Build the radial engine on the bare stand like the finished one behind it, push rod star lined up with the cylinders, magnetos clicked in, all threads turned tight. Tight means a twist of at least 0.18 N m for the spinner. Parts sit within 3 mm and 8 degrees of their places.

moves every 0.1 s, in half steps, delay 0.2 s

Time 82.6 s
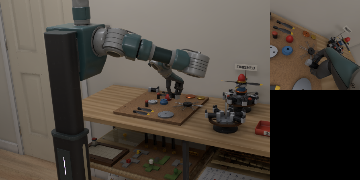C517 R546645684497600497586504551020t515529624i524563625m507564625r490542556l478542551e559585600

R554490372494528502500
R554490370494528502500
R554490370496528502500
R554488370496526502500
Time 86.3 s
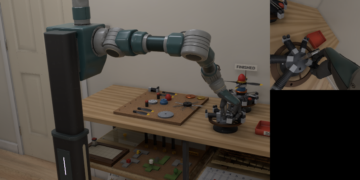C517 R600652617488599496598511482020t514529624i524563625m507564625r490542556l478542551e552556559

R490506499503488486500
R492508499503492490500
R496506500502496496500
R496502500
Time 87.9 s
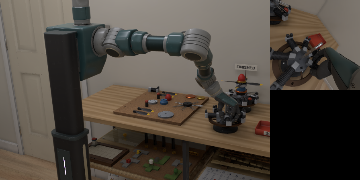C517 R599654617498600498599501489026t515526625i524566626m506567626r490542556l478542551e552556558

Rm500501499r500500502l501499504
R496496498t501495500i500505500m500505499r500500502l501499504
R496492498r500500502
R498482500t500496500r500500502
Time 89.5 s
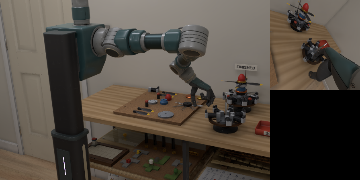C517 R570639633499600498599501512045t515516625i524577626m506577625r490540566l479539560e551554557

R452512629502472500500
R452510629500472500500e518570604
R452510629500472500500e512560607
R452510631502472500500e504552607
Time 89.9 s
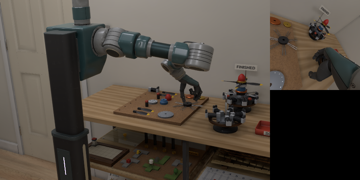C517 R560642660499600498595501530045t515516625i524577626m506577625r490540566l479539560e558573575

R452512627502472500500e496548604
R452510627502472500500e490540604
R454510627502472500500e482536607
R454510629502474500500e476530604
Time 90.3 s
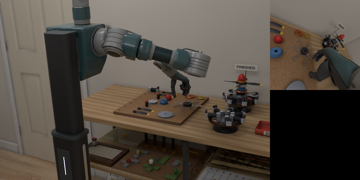C517 R551644687500600498588501548045t515516625i524577626m506577625r490540566l479539560e559584598

R452510629502474500500e470524604
R452510627502474498500e466514604
R452510627502474498500
R454510627502476500500
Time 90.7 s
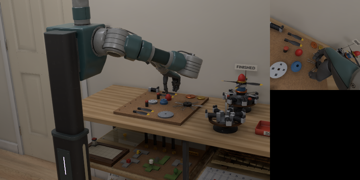C517 R543646710499600498578501562045t515516625i524577626m506577625r490540566l479539560e554591621

R454510627502476500500
R454512627502478500500
R454512625502480500500
R457512617502482500500
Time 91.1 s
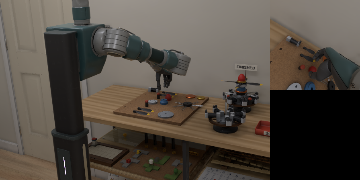C517 R532648740500600499564501577045t515516625i524577626m506577625r490540566l479539560e544593642

R462512603504484500500e417486586
R470516582504490500500
R479520559502492500500
R490524531
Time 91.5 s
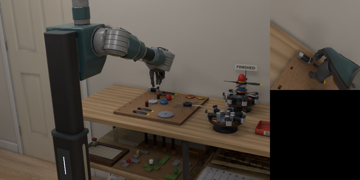C517 R523651765500600499553501585045t515516625i524577626m506577625r490540566l479539560e528591662

R497522512
R500514500
R498506498
hold
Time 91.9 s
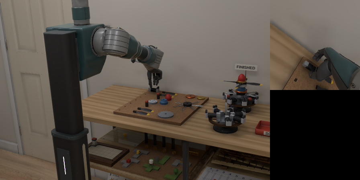C517 R520655773499600499550501587045t515516625i524577626m506577625r490540566l479539560e517590670

hold
R498510496504500500500t500503500i500496500m500497500
R498522494508500503500t500506500i500494500m500495500
R500526494i500494500
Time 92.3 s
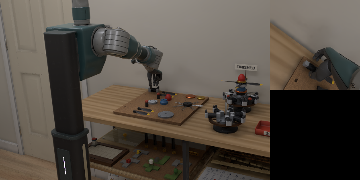C517 R520656773499600500550501587045t515516625i524577626m506577625r490540566l479539560e516591670

R500518496502502500500t500505500i500494500m500495500
R496512498t500505500i500494500m500495500
R496508498t500505500i500494500m500495500
R496504498t500505500i500494500m500495500
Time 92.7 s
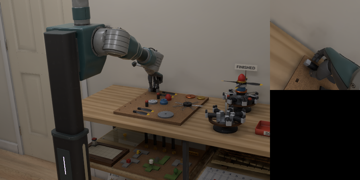C517 R521661773498600503550498586033t515522625i524570626m506572625r490540566l479539560e516594669

R498502498t500505500i500493500m500495500
Rt500501499i499499499m500495500
R496500498m500495500
Rt501510498i499493498m500498499r500500499l500500499
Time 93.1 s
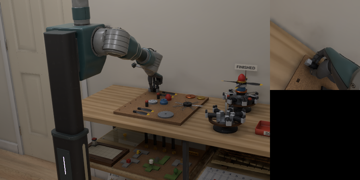C517 R521662773498600503551498586023t515527625i524564626m506566625r490540566l479539560e515594669

Rt501518495i499488497m500495497r500500497l501500497
R496496498t502524493i498486497m499492496
R496486498i498486496m499491496r500500497l501501497
R498472496r500500497l501500497
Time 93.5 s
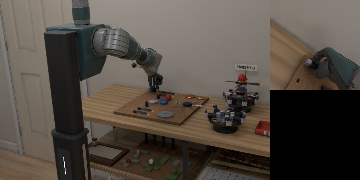C517 R521662773498600503551498586021t515528624i524563626m507564625r490540565l479539558e515594669

R505452484500504500500r500500497l500500498
R513442465500512500500r500500497l500500498
R527444434498520500500e576486450
R539456407498528500500r500501497l500501498
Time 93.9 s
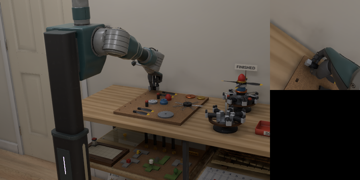C517 R521658772499600503551498586020t515528624i525563626m506564625r490540561l479539555e519593667

R549468387496534500500
R551478380496538500500
R552484376496542502500r499501499l500501499
R552486376496546502500e554500422
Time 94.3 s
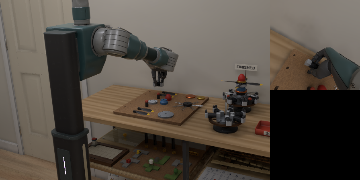C517 R529648755499600502566499575020t514528624i525563626m506564625r490541558l479540553e536592654

R552486376496548502500e546498425
R553486378494550502500t503522493r500501499l500501499e540494427
R553486378494550502500e536494426
R553486378494552502500e532492424
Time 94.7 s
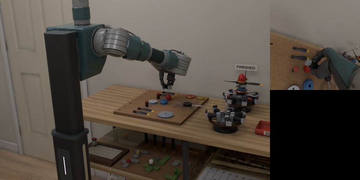C517 R540645730499600501586501551020t514528624i525563626m506564625r490542557l478541552e547592637

R552486376496552502500e528492422
R554484376496554504500e524490420
R554486376496554504500e522486419
R554486376496554504500e518482417
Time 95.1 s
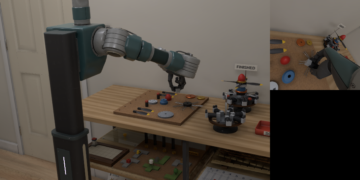C517 R551642705497600499598503518020t514528624i525563626m506564625r490542556l478542551e554591621

R554486376496554504500e517474415
R554484376496552504500
R554484376498550504500
R554484376498550504500
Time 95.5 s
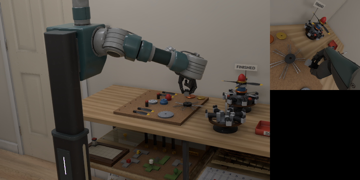C517 R563639680494600499598506480020t514528624i525563626m506564625r490542556l478542551e558587604

R554484376498548504500
R552484376498546502500
R552486376500542502500
R551492380500540502500
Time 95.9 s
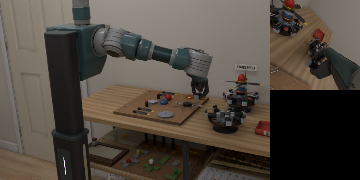C517 R574637654491600500585508448020t514528624i525563626m506564625r490542556l478542551e559579585

R546514393500534502500
R537538413500528502500
R522554444500522502500
R508556473500516500500
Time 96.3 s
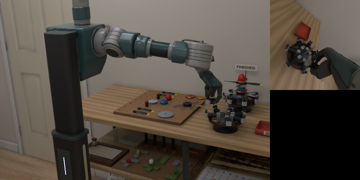C517 R584635633489599503569509428020t514528624i525563626m506564625r490542556l478542551e557567569

R501546490498508500500
R498530496t504522493i497486495r500501500
R496514498
R496502500
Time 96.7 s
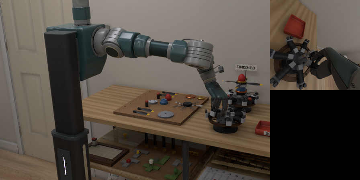C517 R588647623488599504557510419020t514528624i525563626m506564625r490542556l478542551e556567567

hold
hold
R498498500500502498500
R498502498502504496500
